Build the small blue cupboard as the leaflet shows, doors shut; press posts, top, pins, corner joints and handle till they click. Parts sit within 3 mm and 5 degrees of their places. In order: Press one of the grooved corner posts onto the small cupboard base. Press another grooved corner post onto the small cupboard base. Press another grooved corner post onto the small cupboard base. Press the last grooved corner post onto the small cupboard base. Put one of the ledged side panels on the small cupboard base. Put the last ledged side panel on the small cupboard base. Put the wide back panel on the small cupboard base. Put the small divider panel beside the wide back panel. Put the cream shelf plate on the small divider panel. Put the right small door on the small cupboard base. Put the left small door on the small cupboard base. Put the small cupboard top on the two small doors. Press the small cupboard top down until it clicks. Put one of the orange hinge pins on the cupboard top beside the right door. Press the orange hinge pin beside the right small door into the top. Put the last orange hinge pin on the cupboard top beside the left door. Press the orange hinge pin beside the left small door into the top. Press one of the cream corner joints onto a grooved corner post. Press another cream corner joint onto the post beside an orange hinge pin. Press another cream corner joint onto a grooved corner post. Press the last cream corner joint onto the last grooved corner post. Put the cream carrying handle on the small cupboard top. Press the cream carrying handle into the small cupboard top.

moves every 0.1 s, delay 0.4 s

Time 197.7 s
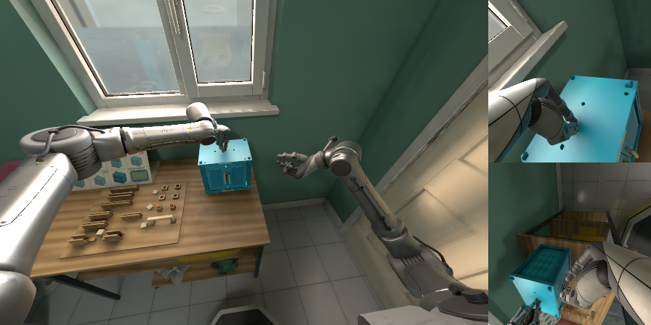C542 R536608374411503545503600499007t516533634i517568636m507547580r489543571e613621281 L476616403500600500455500411000t517459633i520448635m507452574r489455565e401556319 E493542

L499481497t508462480i508535477m500499497r500499498
hold
L500497499t508463480i509537476
hold
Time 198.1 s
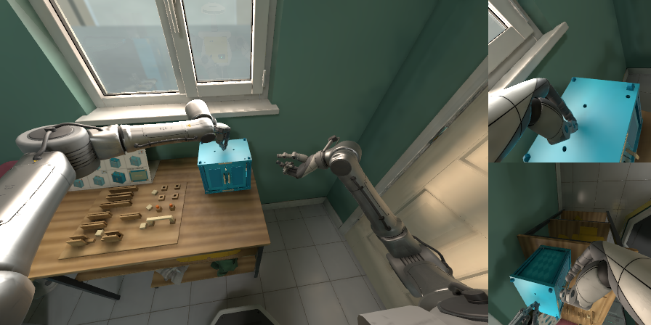C542 R536609374411504545503600498007t516533634i517568636m507547580r489543571e613621279 L476612402500600499455499411000t517457632i519448634m507452571r489454562e401553317 E493542

Lt508465480i509536477
Lt506472486i507529484m500499497r500499498
Lt504480491i505521490
R499499498 L498499498t502489495i503513495m500499497r500499498
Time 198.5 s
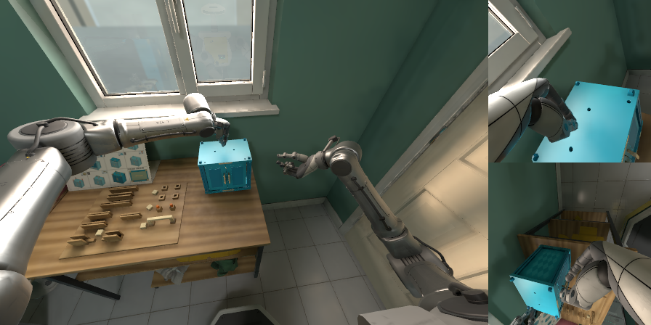C542 R536608374411504545503600498007t516533634i517568636m507547580r489543571e613621280 L476608402500600499455499411000t518455633i518446635m507451568r489453560e400551318 E493542

R498499499 Lt501498498i502503499m500499497r500499498
R498499499 Lt500501499i501500500m500500501r499500500
L499499499t500501499i499500500m500502505r500501503
Lm500502507r500502505
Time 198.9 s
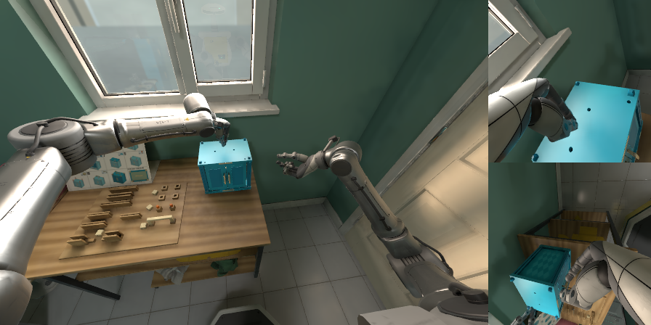C542 R536608374411504545503600498007t516533634i517568636m507547580r489543571e614621280 L476608402500600499455499411000t518455633i518446635m507450566r489453559e401551317 E493542

Lm500501505
L497496497501498500500t500501500i500498500m500501504r500501503
L493492495501496500500t499508501i499490502m500501506r500501505
L481489487501493500500t498513501i497483501m500500507r500502507
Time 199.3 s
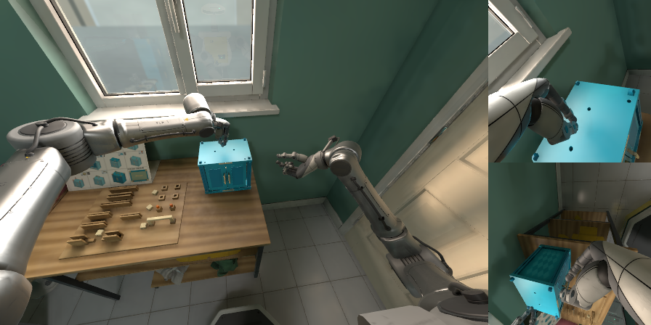C542 R536608374411504545503600498007t516533634i517568636m507547580r489543571e613621280 L476608402500600499455499411000t517458632i520444636m507451566r488453559e400551317 E493542

L468488478501491499500t498512501i497485500m500500507r500501506
L458491472501491499500t499506501i498492499e461494478
L453496469500492500500e460495473
L453503468500492500500e461499472
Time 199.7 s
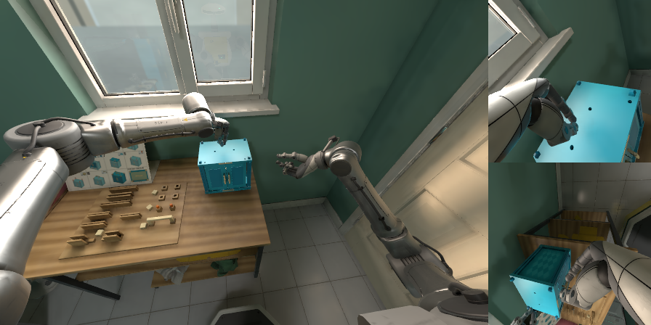C542 R536608374411503545503600498007t516533634i517568636m507547580r489543571e613621280 L475607401500600500457500410000t517461632i519441636m507453573r489455565e399551317 E493542

L453509469500493500500t500499500e462502470
L454513470499494500500
L455518470499494500500t500499500
L457522470500494500500t500499500
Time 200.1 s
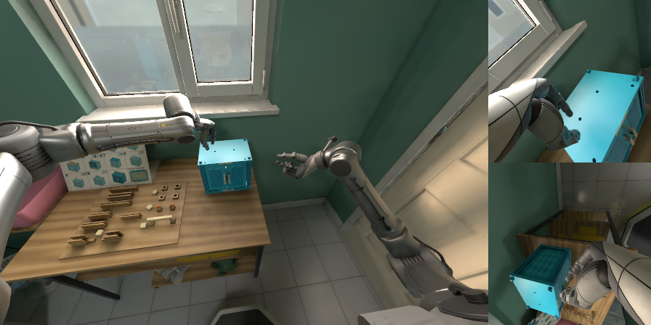C542 R536608374411503545503600498007t516533634i517568636m507547580r489543571e614621280 L460603392500600502469502405016t515472634i516427636m507453580r489456571e384548308 E493542

L458525471500495500500
L460528473500495500500
L462531474500495500500
L463534474500495500500e483512470
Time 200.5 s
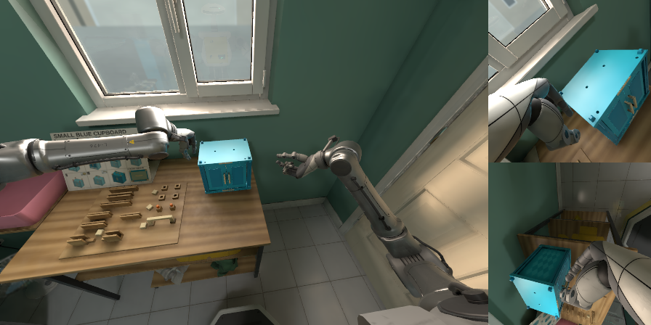C542 R536608374411504545503600498007t516533634i517568636m507547580r489543571e614621280 L442608380500600502478502403015t515471634i516427636m507453580r489456571e369550294 E493542

L464535475500495500500e485511471
L466537476500494500500e487514472
L468539478500494500500e490517475
L470540480500494500500
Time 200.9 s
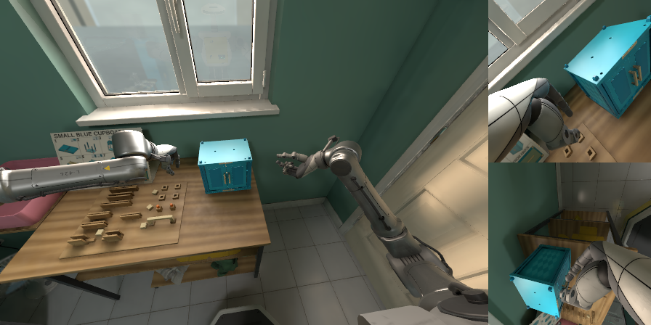C542 R536608374411504545503600498007t516533634i517568636m507547580r489543571e614621280 L425620369500600503485503401014t515470634i516427636m507453580r489456571e359555279 E493542

L473541481500494500500
L478536484501494500500
L485527489501494500500t500499501
L492518493501495500500
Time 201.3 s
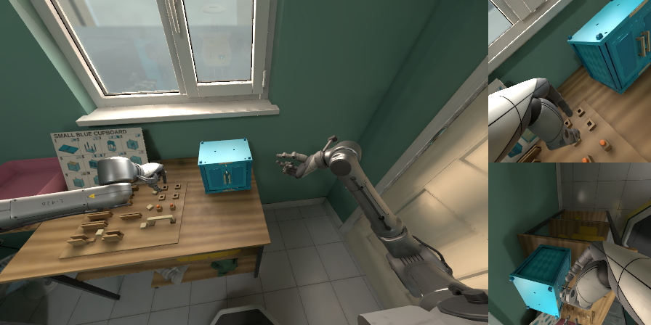C542 R536608374411504545503600498007t516533634i517568636m507547580r489543571e614621280 L411635360500600503493503400014t515470634i516427636m507453580r489456571e353560267 E493542

L497511496500496500500t500499500
L499505498
hold
hold
